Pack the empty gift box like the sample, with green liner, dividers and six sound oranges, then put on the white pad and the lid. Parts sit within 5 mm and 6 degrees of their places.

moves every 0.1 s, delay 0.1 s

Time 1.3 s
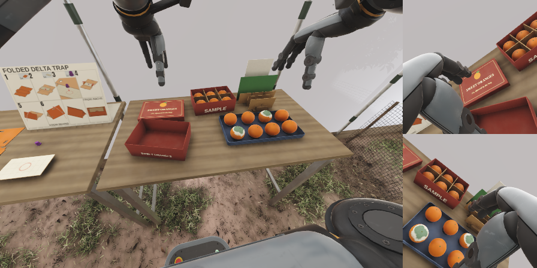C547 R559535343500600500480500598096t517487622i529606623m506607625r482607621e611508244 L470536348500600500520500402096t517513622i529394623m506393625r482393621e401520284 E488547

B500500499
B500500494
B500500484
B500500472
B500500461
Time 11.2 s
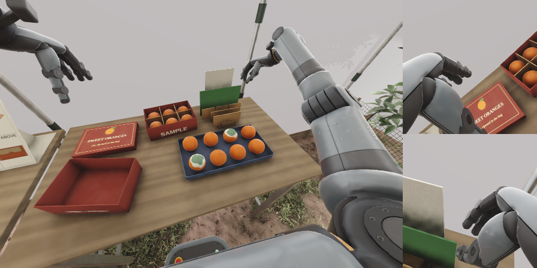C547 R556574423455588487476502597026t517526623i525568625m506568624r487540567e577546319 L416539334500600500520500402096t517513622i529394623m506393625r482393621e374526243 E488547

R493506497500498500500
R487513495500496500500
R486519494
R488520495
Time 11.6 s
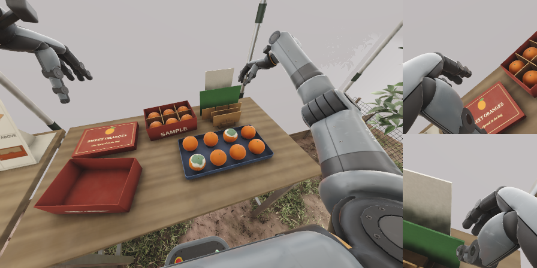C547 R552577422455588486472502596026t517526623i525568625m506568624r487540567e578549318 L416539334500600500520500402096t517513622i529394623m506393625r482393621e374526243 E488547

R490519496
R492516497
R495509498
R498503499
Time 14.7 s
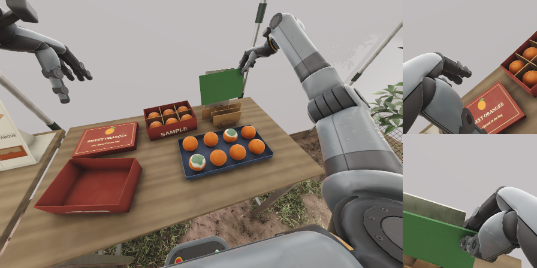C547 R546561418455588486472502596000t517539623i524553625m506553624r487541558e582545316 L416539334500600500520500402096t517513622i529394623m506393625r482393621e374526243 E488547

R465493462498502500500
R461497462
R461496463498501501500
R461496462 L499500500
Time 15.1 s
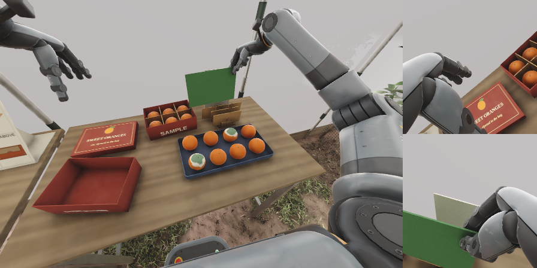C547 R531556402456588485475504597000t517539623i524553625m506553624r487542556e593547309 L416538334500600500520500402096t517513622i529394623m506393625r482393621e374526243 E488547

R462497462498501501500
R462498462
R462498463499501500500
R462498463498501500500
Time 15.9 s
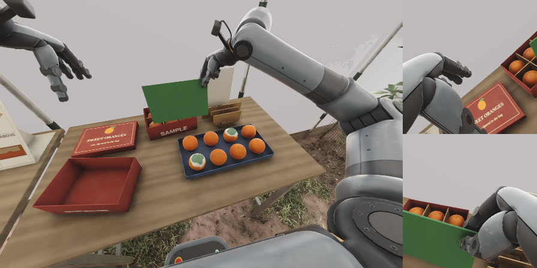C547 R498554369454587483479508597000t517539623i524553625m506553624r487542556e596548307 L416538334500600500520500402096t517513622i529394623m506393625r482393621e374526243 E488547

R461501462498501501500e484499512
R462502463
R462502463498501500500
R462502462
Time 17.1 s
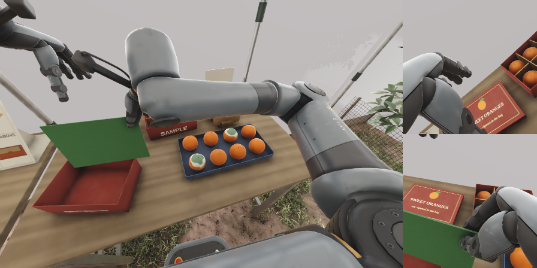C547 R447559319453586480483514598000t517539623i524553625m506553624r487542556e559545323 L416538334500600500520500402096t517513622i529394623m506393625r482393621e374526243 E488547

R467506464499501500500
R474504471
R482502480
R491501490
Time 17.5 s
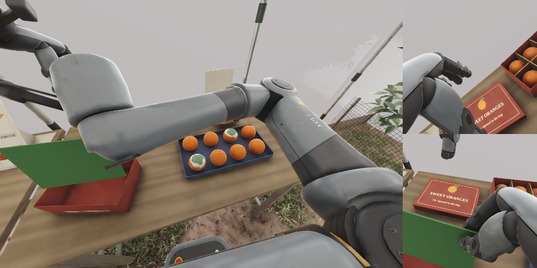C547 R434562305453586480485515598000t517539623i524553625m506553624r487542556e541543324 L416539334500600500520500402096t517513622i529394623m506393625r482393621e374526243 E488547

R498500497
hold
hold
hold
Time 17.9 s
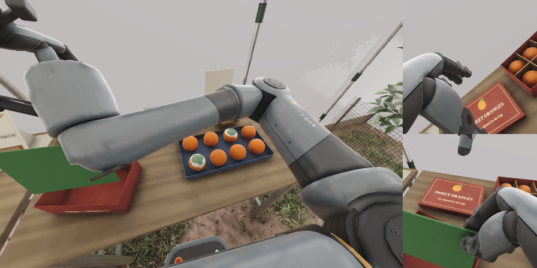C547 R431562301452586480485515598000t517539623i524553625m506553624r487542556e537543323 L416539334500600500520500402096t517513622i529394623m506393625r482393621e374526243 E488547

hold
hold
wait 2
R501503498503498500500
R501507497505496500500
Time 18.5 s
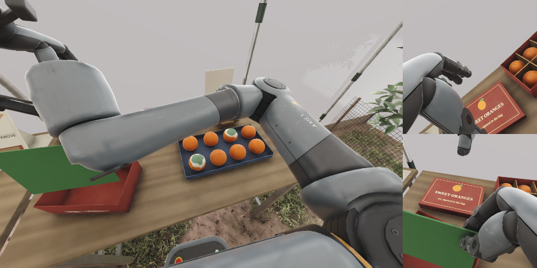C547 R431562302452586480485514598000t517539623i524553625m506553624r487542556e537543323 L416539334500600500520500402096t517513622i529394623m506393625r482393621e374526243 E488547

R500513498
R500519500499499500500
R500522498496502500500
R502522497494505499500
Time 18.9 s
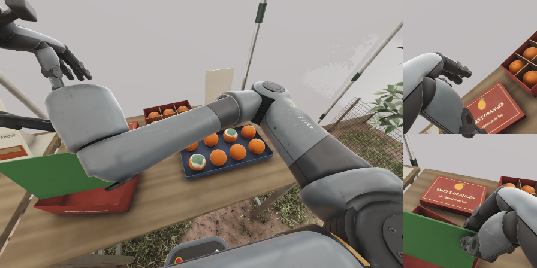C547 R431569301453586480482512598000t517539623i524553625m506553624r487542556e539545323 L416539334500600500520500402096t517513622i529394623m506393625r482393621e374526243 E488547

R503520495493507499500
R503520494492509499500e497509499
R503520496491508499500
R502520499490506499500t503517493i499488495m500493497r500501500
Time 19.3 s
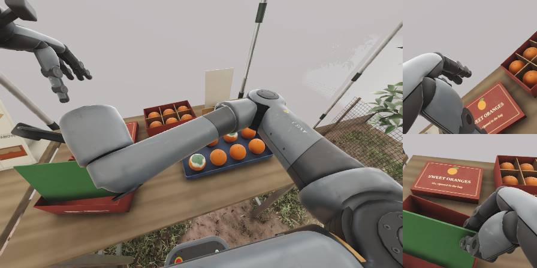C547 R432578299452584476493523597000t517539623i524553625m506553624r487542556e538550323 L416539334500600500520500402096t517513622i529394623m506393625r482393621e374526243 E488547

R502520501489504499500
R502520503489503499500
R501518505489502500500
R501516505489502500500
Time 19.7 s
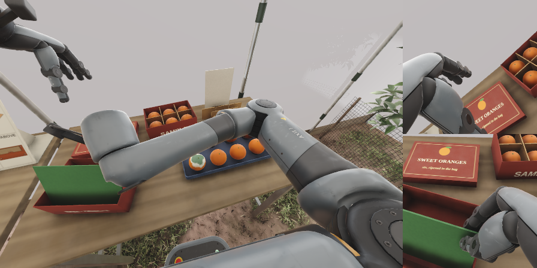C547 R433586299451580465499539592000t517539623i524553625m506553624r486543556e540557322 L416539334500600500520500402096t517513622i529394623m506393625r482393621e374526243 E488547

R500514506490501500500
R500512507491500500500
R500510506492500500500
R500508505493500500500
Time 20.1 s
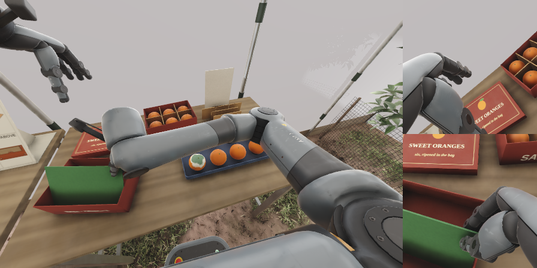C547 R432592301451574454500552585000t517539623i524553625m506553624r486543556e543563322 L416539334500600500520500402096t517513622i529394623m506393625r482393621e374526243 E488547

R501505503496500500500
hold
hold
R500499500500500500500
hold
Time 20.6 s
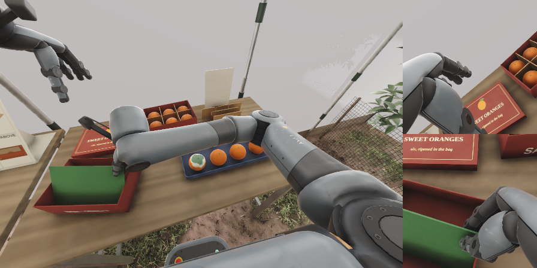C547 R433594302451572451500557582000t517539623i524553625m506553624r486543556e544565321 L416539334500600500520500402096t517513622i529394623m506393625r482393621e374526243 E488547

Rt502513496i499491497m500495498
Rt501504499i500497499m500498499
Rt500499500i500501500m500501500
Rt500499500
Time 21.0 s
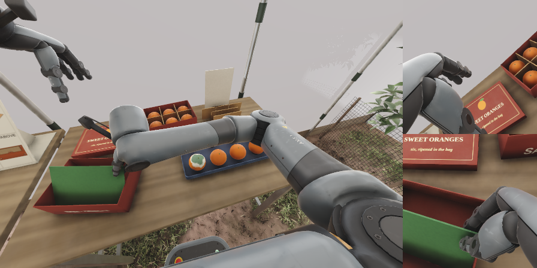C547 R433593302451572451500557582000t517538623i524553625m506553624r486543556e544565321 L416539334500600500520500402096t517513622i529394623m506393625r482393621e374526243 E488547

Rt500499500i500502500m500502500
Rt500498500i500502500m500503500
Rt500494500i501507500m500507500r500499502
Rt500490500i501511500m500510500r500499505
Rt500493500m500509500r500499505
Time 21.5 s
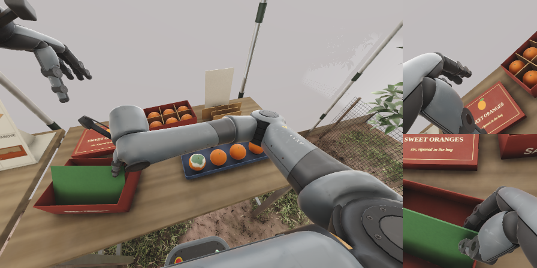C547 R433593302451572451500557582009t517533623i525559625m506559624r486542557e544565321 L416539334500600500520500402096t517513622i529394623m506393625r482393621e374526243 E488547

Rr500499505
Rr500499505
Rr500499504
R500499501r500499503
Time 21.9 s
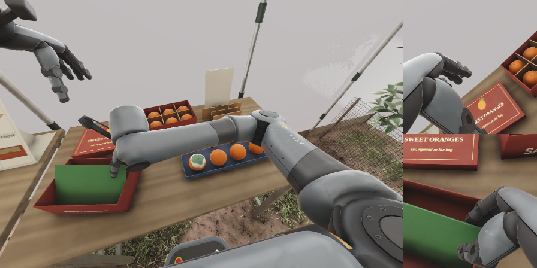C547 R433593302451572451500557582022t517528623i525566625m506566624r487541564e544565321 L416539334500600500520500402096t517513622i529394623m506393625r482393621e374526243 E488547

R500491506
R500482512
R500471512r500500501e498482504
R500464509
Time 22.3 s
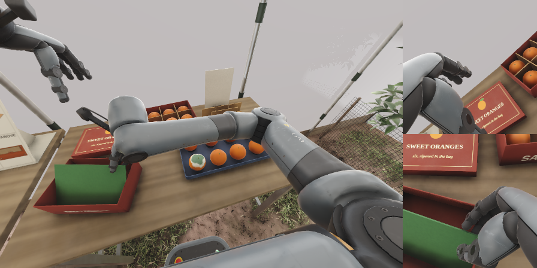C547 R432588306451572451500557582022t517527623i525566625m506566624r487540566e544563322 L416539334500600500520500402096t517513622i529394623m506393625r482393621e374526243 E488547

R499466504
R499474501
R500486500
hold
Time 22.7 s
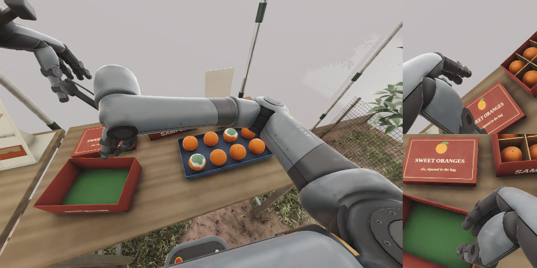C547 R432575307451572451500557582022t517527623i525566625m506566624r487540567e542556323 L416538334500600500520500402096t517513622i529394623m506393625r482393621e374526243 E488547

R500499500
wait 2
Rt500496501i501506501m500502501r500500501
Rt500484502i502519502m500513502r500499513
Rt500470501i503528501m500522503r500508537
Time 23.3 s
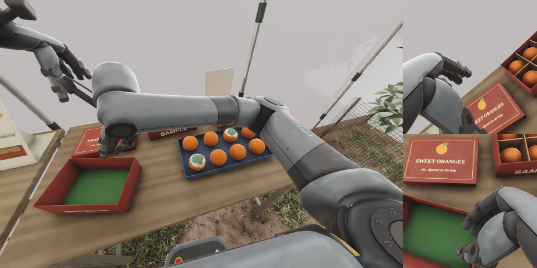C547 R432575307451572451500557582022t517527623i525566625m506566624r487540567e542555323 L416539334500600500520500402096t517513622i529394623m506393625r482393621e374526243 E488547

Rt500468499i503532497m500534500r497544552
Rt500474496i502522496m500526499r495561541
Rm500519497r496552517
Rt500494498r498525501
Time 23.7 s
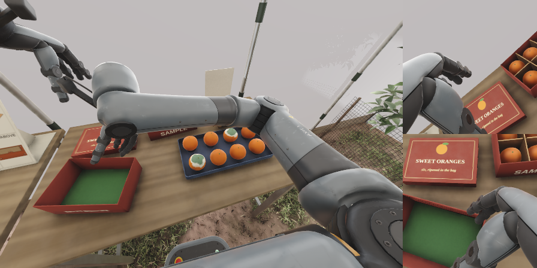C547 R432575307451572451500557582091t517493624i529602624m506599626r485575621e542555323 L416539334500600500520500402096t517513622i529394623m506393625r482393621e374526243 E488547

Rr499514497
hold
hold
R508501508501499499500t500507502i500496501m500498500r500499500 L490500494500498500500
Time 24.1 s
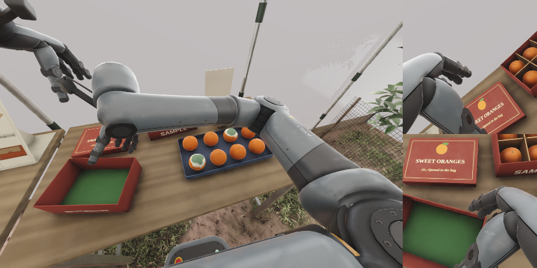C547 R432575307451572451500557582096t517487622i529606623m506607624r482603622e542555323 L416539334500600500520500402096t517513622i529394623m506393625r482393621e374526243 E488547

R518503518503497498500t500514502i499488501m500492500r501492500 L478500487500497500500
R527504526506496497500t500517501i498484501m500487500r501487500 L467500480500496500500
R532504532507495496500t500513500i499487500m500487500r501488500 L460499475500495500500
R535504535507494496500t500510500i499488500m500488500r501488500 L457499472500494500500
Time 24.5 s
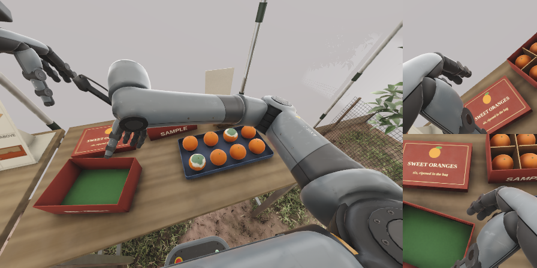C547 R438576312454574452499554584087t517497624i528597625m506602624r483601621e549555323 L410539330500600500522500403096t517513622i529394623m506393625r482393621e373525233 E488547

R536506537507494496500t500512500i499487500m500488500r501488500 L456500472500494500500
R536506537508494495500t500515500i499487500m500488500r501488500 L456500474500494500500
R536505537508494495500t500512500i499488500m500488500r501488500e531495495 L458500476500494500500
R536505537508494496500t500510500i499488500m500488500r501488500e529494494 L466500480500495500500
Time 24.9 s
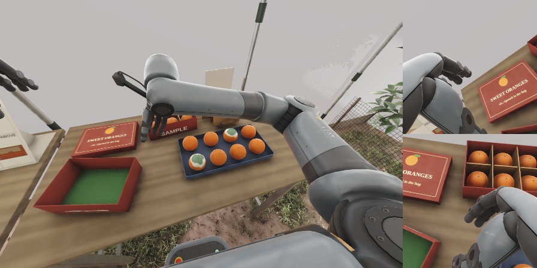C547 R455579330464583458494543590051t517514624i526579625m506584624r484584621e562555322 L388539317500600500532500405096t517513622i529394623m506393625r482393621e379517211 E488547

R536506536508494496500t500508500i499489500m500488500r501488500 L477500486500497500500
R536506536507494496500t500509500i500495500m500488500r501488500 L489500493
R536505537507495496500t500499500i500499500m500499500r500495500
R536506537508495496500t501505498i500496499m500499499r500495500 L500500500
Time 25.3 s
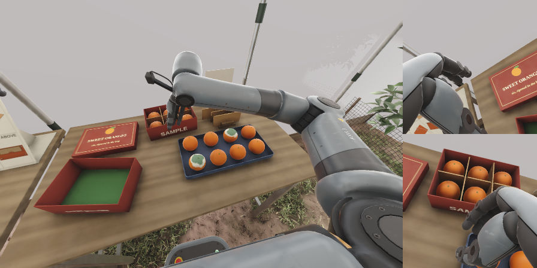C547 R471581347472589465487533594026t517525624i525566625m506569625r485569621e574553319 L377539311500600500536500407096t517513622i529394623m506393625r482393621e384514202 E488547

R536506536508494495500t500501500i500498500m500498500r500498500
R536506536508494495500t500503500m500499500
R536506536508494496500t500508498i500497499m500497499
R536506536508494496500t500501500i500500501m500498500e517496491
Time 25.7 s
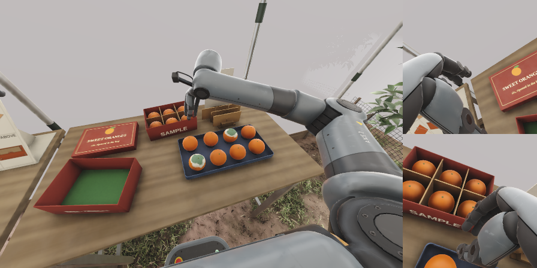C547 R487584363481595474481523596021t517528623i525564625m506567624r486565621e583553316 L377539311500600500536500407096t517513622i529394623m506393625r482393621e384513202 E488547

R536506536507495496500t500502500i500499500m500499500
R536506536507495496500t501506499i500496499m500498500
R536506536508494496500t500498500i500500499m500501500
R536506536508494496500t500497501i500502501m500498501
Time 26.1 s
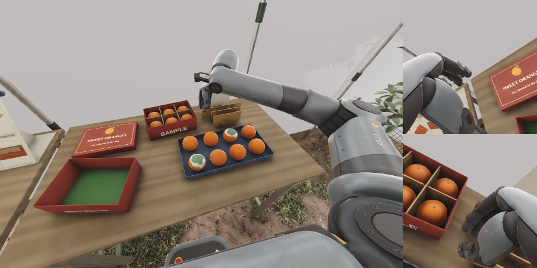C547 R501586377488598482475515596017t517531623i525563625m506566624r486565621e589552312 L377539311500600500536500407096t517513622i529394623m506393625r482393621e384513202 E488547

R536506535508494496500i500504501
R535506534508494496500
R533506532507495496500
R527504526506496497500
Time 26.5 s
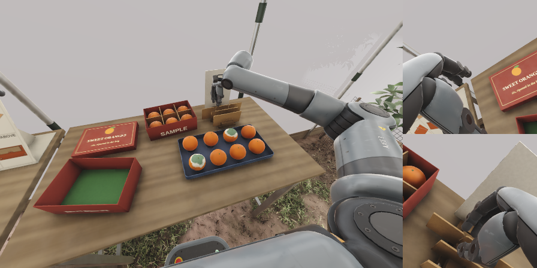C547 R519589395496600494465504594018t517529624i525564625m506564625r486565621e592552310 L377539311500600500536500407096t517513622i529394623m506393625r482393621e384514202 E488547

R518503518504497498500e502497498
R510501509503499499500
hold
hold
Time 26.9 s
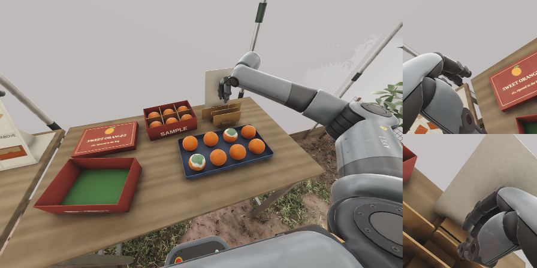C547 R527591404499600500461499592018t517529624i525564625m506564625r486565621e592552310 L377539311500600500536500407096t517513622i529394623m506393625r482393621e384513202 E488547

R499500500
R499502500
R499509500
R499517499
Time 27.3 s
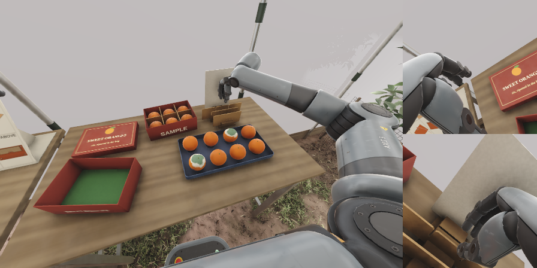C547 R527591404499600501462499592018t517529624i525564625m506564625r486565621e593552310 L377539311500600500536500407096t517513622i529394623m506393625r482393621e384513202 E488547

R499522499
R499523499
R499521499
R500516500
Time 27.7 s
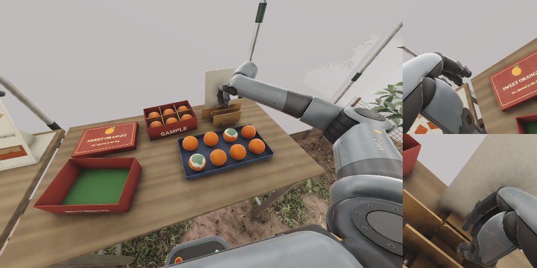C547 R527600404499600501462499592018t517529624i525564625m506564625r486565621e592556309 L377539311500600500536500407096t517513622i529394623m506393625r482393621e384514202 E488547

R500510500
hold
hold
hold
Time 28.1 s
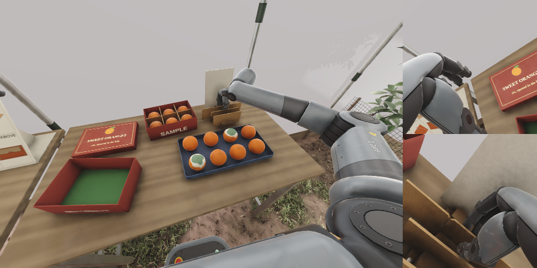C547 R527604404499600501462499592018t517529624i525564625m506564625r486565621e592558309 L377539311500600500536500407096t517513622i529394623m506393625r482393621e384513202 E488547

Rt500506500i500495500m500494500r500495500
hold
Rt500506500i500495500m500494500r500495500
Rt500505500i499495500m500494500r500495500
Rt500505500i500495500m500494500r500495500
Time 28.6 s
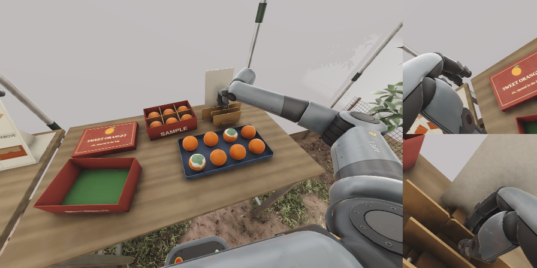C547 R527604404499600501462499592007t517535624i525559625m506558625r486559621e592558309 L377539311500600500536500407096t517513622i529394623m506393625r482393621e384514202 E488547

Rt500505500i499494500m500494499r500495500
Rt500505500i499494500r500495500
Rt500504499i500498499m500498499r501493500
Rt501506497i500498498
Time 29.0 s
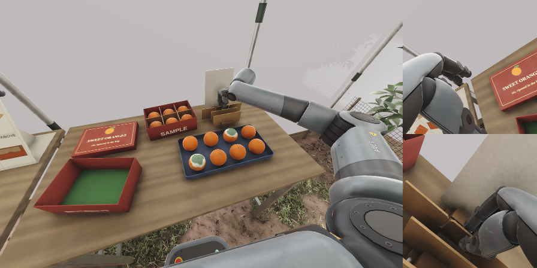C547 R527604404499600501462499592000t517538625i524555626m506553625r487554621e592558309 L377539311500600500536500407096t517513622i529394623m506393625r482393621e384513202 E488547

hold
R500495500r500498499
R500485500
R500475500
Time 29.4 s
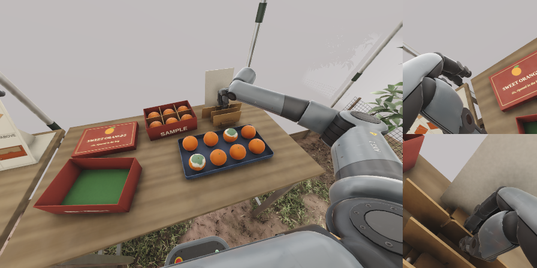C547 R527603404499600501462499592000t517538623i524555624m506553625r487550622e592557309 L377539311500600500536500407096t517513622i529394623m506393625r482393621e384513202 E488547

R500470500
R500464499
R498456498
R489459490e499483502
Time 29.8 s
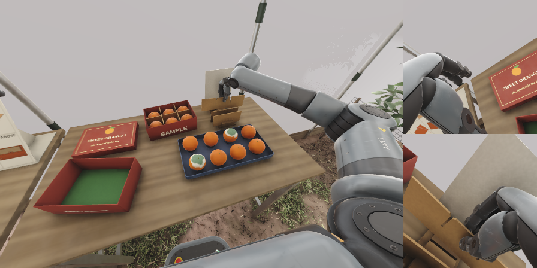C547 R527589404499600501462499592000t517538623i524556624m506553625r487550621e592553310 L377539311500600500536500407096t517513622i529394623m506393625r482393621e384514202 E488547

R475474477499501499500e499487501
R465486468
R460492465500501499500
R459495465500501500500
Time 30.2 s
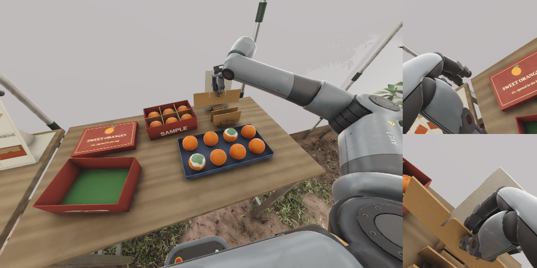C547 R517578395500600500463500593000t517538623i524556624m506553625r487550621e592547311 L377539311500600500536500407096t517513622i529394623m506393625r482393621e384514202 E488547

R459496465
R458496465500501500500
R458497464e483498510
R459498464
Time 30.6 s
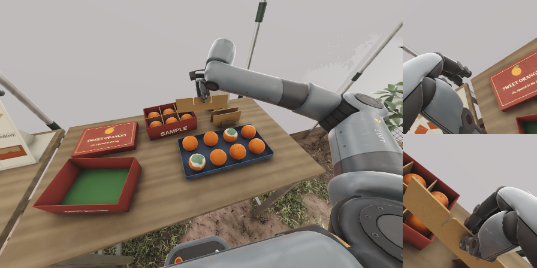C547 R497576378500600501464499593000t517538623i524556624m506553625r487550621e587548314 L377538311500600500536500407096t517513622i529394623m506393625r482393621e384514202 E488547

R459497465499500500500
R459498465 L500500500
R459499465499501500500
R458500464
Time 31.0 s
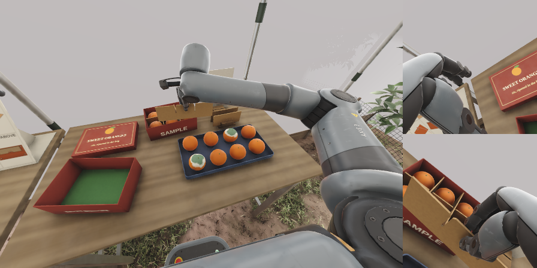C547 R482576364500600500465500594000t517538623i524556624m506553625r487550621e577548319 L377539311500600500536500407096t517513622i529394623m506393625r482393621e384514202 E488547

R458500464e464498510
R458500464e463497508
R459501464501501500500e461496506 Le498503501
R459502464e458497504
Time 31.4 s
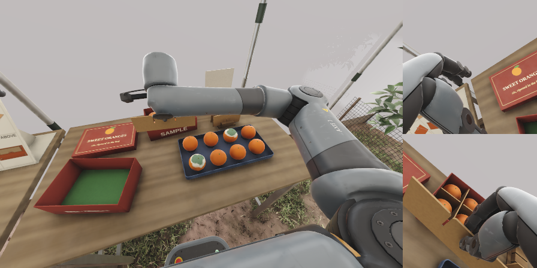C547 R461576346500600500466500594000t517538623i524556624m506553625r487550621e562548323 L377539311500600500536500407096t517513622i529394623m506393625r482393621e384514202 E488547

R459503465e458499501
R459503465e455498499
R459503465500501501500e456497495 Le500501501
R459504464e455498492
